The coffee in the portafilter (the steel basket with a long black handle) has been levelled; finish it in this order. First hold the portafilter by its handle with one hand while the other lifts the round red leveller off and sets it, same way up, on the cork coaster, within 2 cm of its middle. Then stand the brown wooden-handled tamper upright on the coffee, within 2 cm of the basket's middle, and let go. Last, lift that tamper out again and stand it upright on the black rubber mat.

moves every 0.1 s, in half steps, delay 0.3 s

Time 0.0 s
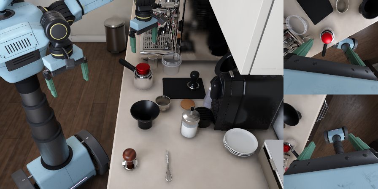C542 R442640410499600500427499431110e374597379 L504649487500600500427500431110e480608556

hold
L499508504500498500500
L496520511500494500500
L495540519500488500500
L493560528500480500500
L493574528500476500500
L494580521498476500500
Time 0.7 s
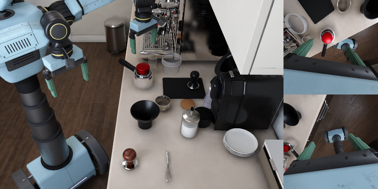C542 R441640410499600500427499431110e374597379 L503652489500600500430500429110e480609557

L496570513498482500500
L497554509500490500500
L499532504
L500516500
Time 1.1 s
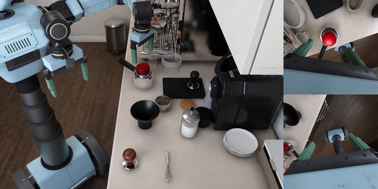C542 R441640410499600500427499431110e374597379 L502668494499600500442499418110e477618563

L500506498
hold
L500500500
hold
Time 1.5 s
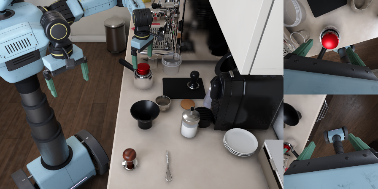C542 R441640410499600500427499431110e374597379 L502674495500600500444500417110e477621565

hold
L500510502
L502524502
L502548502
L502572502
Re500498500 L502580500e502516498
L502576500
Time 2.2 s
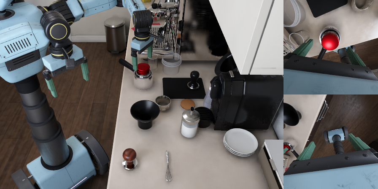C542 R441640410499600500427499431110e374597379 L502675495500600500444500417110e476622565

L500564500
L500544498498500500460
R501506508502500498500 L498524500498500500460
R506514521503500495500 L500510500500500500460
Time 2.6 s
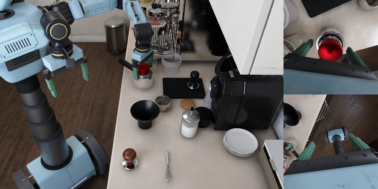C542 R442640410499600500427499431110e374596379 L502692495500600501444500417110e477624564

R512528545508498490500 L498502498500500500460
R520542566515496483500 L500502498498500500490
R522550577519496478500 L500502498498498500490
R523550583522496474500 L500502498498498500490
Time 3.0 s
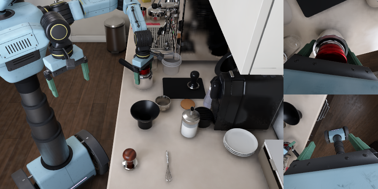C542 R442642412501600501427501431110e375597379 L502698495500600501444500417094e478624563

R525550585523496472500 L499498496498496500500
R524548579525496471460 L499492492498492500500
R523546575525496471460 L498490486498482500500
R521544573525496471460 L499488482498472500500
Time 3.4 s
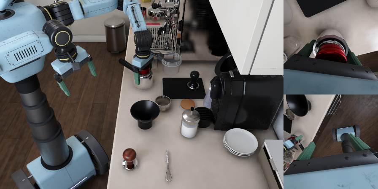C542 R446652428516598514431521430110e376605378 L502698495500600501444501417094e478624563

R519542572523496472460 L499488484498468500500
R519540572523496472472 L500490486500466500500
R521540573523496472500 L498494486500466502500
R521540572523496472500 L498494486500468502500
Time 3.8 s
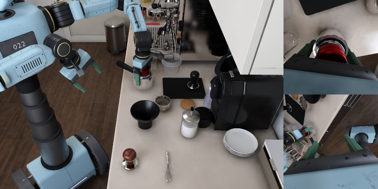C542 R452661444535588531440546435079e378616376 L502698493500600500455500411094e479624561

R519542572525496471500 L498498486500476500500
R517542574525494471500 L498502488500486500500
R520546578523494472500 L499504492
R524550581523496472500 L499504496498498500512
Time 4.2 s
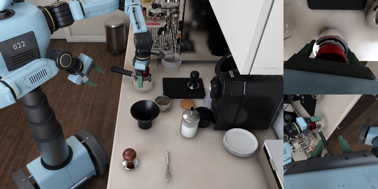C542 R456670460550573546454568443051e380629377 L502698490500600500479500402093e480623559

R526552581522498474500
R526552579520498476500 L498504500498500500500
R522548569515498481500
R517538550508498488500
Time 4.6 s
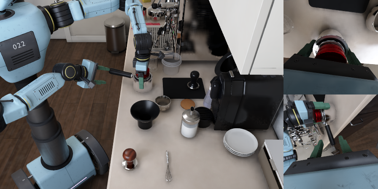C542 R460678475560555559470583454051e381650384 L502698489500600501485501401094e481623557

R513526528
R508514513
R503506506 L500494500500500498500
L500482500499500496500
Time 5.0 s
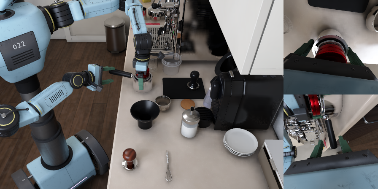C542 R465688492566536566485593465051e381667397 L502698489500600500485500401105e481623557

L502466500498502488500
L504454501496502478500
R500500500 L502454502496500478500
L500464500499500484486
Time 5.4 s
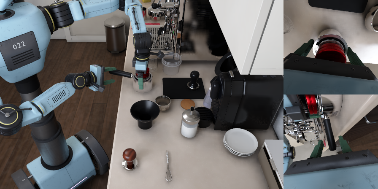C542 R466690494566535566485593465051e382669400 L502697489501600500485500401105e481623558

L502478500500500490500
L502488500
hold
hold
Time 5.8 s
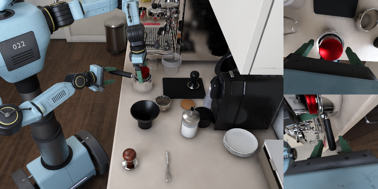C542 R466690494566535566485593465051e382669400 L502688489515599497484500401097e478623562

hold
R505504515 L500498500
R508510535500498500500 L498496500
R513518551500496500500 L500496502
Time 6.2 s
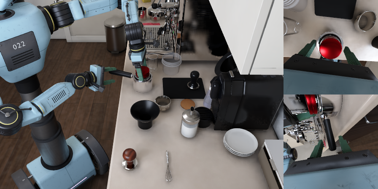C542 R466690494566535566485593465051e382669400 L503686489517599497484500401091e478623563

R518522554500496500460
R516520544500498500460 L500500500
R511512530500500500460
R506506513500500500470
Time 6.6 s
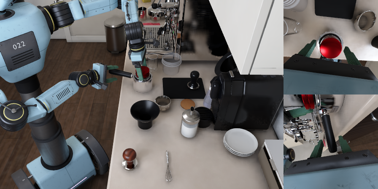C542 R468693502565535568486593465050e384669405 L502686489517599497484500401091e478623563

hold
hold
L500500500500500500460
L500500500500500500460
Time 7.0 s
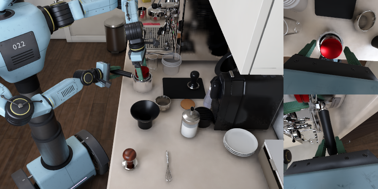C542 R470695507564535568486593465030e387670412 L502686489517599497484500401091e478623563

L500500500500500500460
L502500500500500500460
R500502500 L502500500500500500490
L500500500500500500490
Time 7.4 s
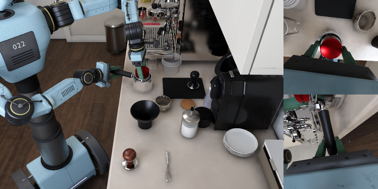C542 R470695507564535568486593465030e387670412 L502686489517599497484500401065e478623563

L500500500500500500490
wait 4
L500488500
L502476500
L504462499
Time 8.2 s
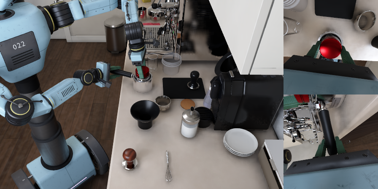C542 R470695507564535568486593465030e387670412 L502686489517599498484500401063e478623563

L511454494
L535460478
R500502500 L560470459e526466453
L578482446e533464435
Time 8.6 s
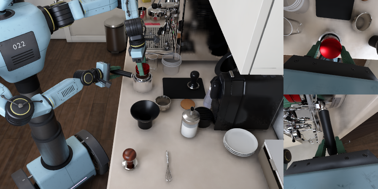C542 R471695507564535568487593465030e387670412 L503680489517599498484500401063e478623563

L587488442e532466427
L589498440e531472420
L591498439e528478414
L591504439e525488408
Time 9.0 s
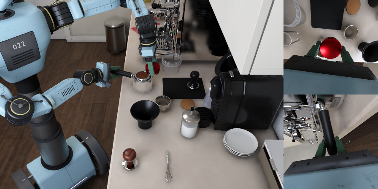C542 R471695507564535568487593465030e387670412 L516674480516599498484500401063e483617554

L589510440e520496403
L583520443e515510402
L578530448e508520405
L562544459e505528414
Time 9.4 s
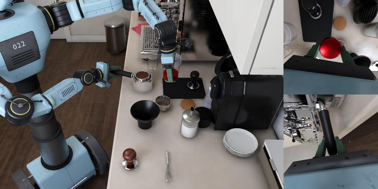C542 R471695507564535568487593465030e387670412 L536675467516599498485500401063e489612535

L545552470e500534431
L527554483e498534456
L513548494498500500500e500530478
L504532499e499516494
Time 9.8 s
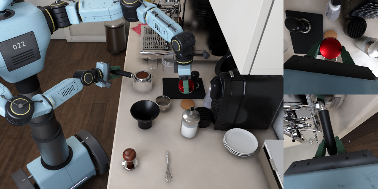C542 R471695507564535568487593465030e387670412 L551682457517599498484501401063e491616514

L500514502
L498504500
hold
hold
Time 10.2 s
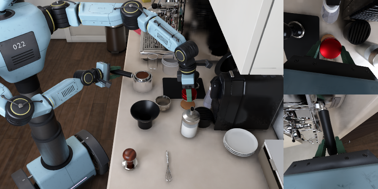C542 R471695507564535568487593465030e387670412 L554690456517599497484500401063e491622507

hold
L503512506
L506528511
L506540509
L503540504
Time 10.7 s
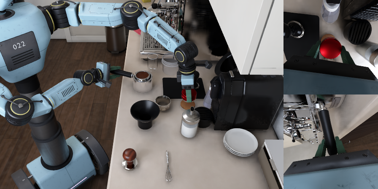C542 R471695507564535568487593465030e387670412 L553691456517599497484500401063e491622507

L500532500
L500522500
L498510500
L498508500500500500520
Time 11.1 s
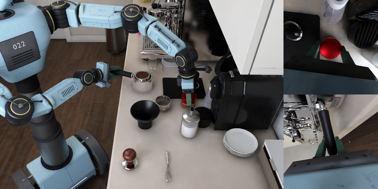C542 R471695507564535568487593465030e387670412 L554698457517599497484500401063e491626507

hold
hold
hold
hold
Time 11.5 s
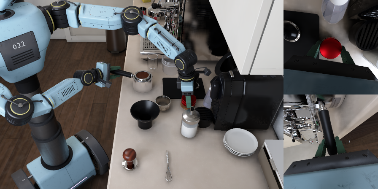C542 R470695507564535568487593465030e387670412 L554701457517598497484500401064e491628506

hold
L500484500
L500464500
L500436500500502500500
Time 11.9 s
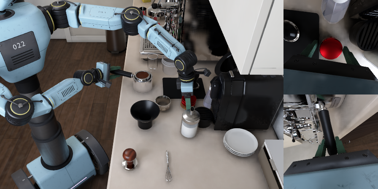C542 R470695507564535568487593465030e387670412 L554702457517598497484500401083e491628506

L500418498e500454510
L494410491500502498500
L487414482500504498500
L479424473500504498500
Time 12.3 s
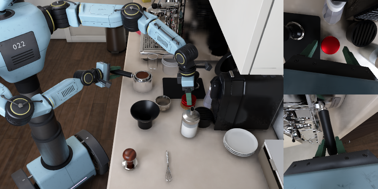C542 R471695507564535568487593465030e387670412 L554692457517598497484500401083e491625508

L471434464500504498500
L462448454500506498500
L456460443500506498500
L448476432500506498500e493478469
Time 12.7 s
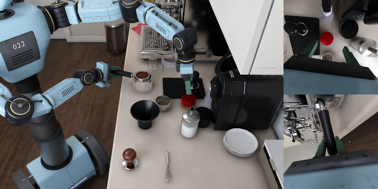C542 R471695507564535568487593465030e387670412 L551675453519598496481499402083e491615510

L440488425500506498500e490480465
L435494420499506496500e489486461
L433498418499508496500e490494453
L432500414499508496500e485494448
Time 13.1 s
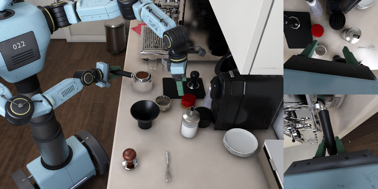C542 R471695507564535568487593465030e387670412 L541667440520598495477499403083e489610506

L432502414499508496492e482494442
L433502416499508496500e479496439
L433502416498508498500e475496437
L432500414498508498500
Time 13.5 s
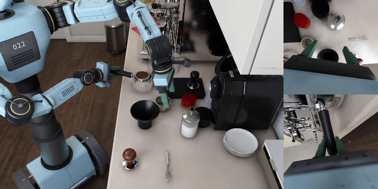C542 R471695507564535568487593465030e387670412 L526666422523597493472500404083e487608496

L435500416497508496500
L433506416499508496500
L435510418499508496500
L437520420499506496500
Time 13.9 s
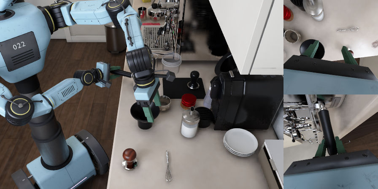C542 R471695507564535568487593465030e387670412 L512666403525596491466500406075e481607482

L443528427497504496500e452520433
L453540441498504498500e456522447
L466546457498504498500
L479550475
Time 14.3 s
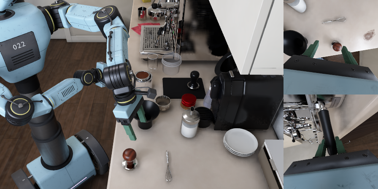C542 R471695507564535568487593465030e387670412 L498670386527596489462500408075e472610467

L492544487500502498500
L497530494
L500514498
L502504500
